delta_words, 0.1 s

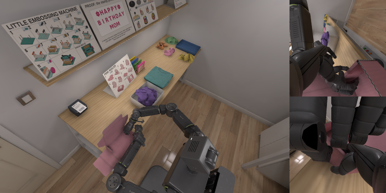R -2 1142 515, -1 100 -1, -56 -2 -83, 31, tips 12 18 104, 18 61 105, 3 61 105, -10 62 102, -23 63 92. L 50 1076 504, -44 84 32, -50 7 -86, 29, tips 13 -11 91, 13 -68 92, 5 -37 62, -8 -34 55, -18 -33 50. Base. Camera 1169, 9 77 63, 99 -12 0

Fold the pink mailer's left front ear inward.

R right 1 up 14 near 4 cw 2 open 15t501492500i500507500m500507500r500508500l500506500 L left 28 up 9 near 43 cw 2 open 1t501500500i500500500m500500500r500500500l500500499 B500500500
